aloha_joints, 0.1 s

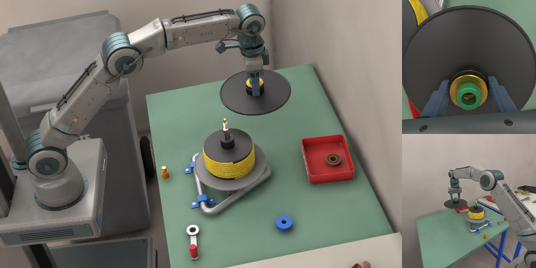R joints -12 41 1 54 -1 85 12, 676 134 222, 0 0 -100, -2 100 0, 53. Torso joints 386. Camera 591 -1305 1379, -5 73 -68, 99 -5 -12
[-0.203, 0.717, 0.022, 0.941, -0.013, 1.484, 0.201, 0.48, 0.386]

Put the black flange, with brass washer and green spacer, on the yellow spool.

[-0.159, 0.627, 0.019, 0.981, -0.010, 1.535, 0.156, 0.39, 0.387]
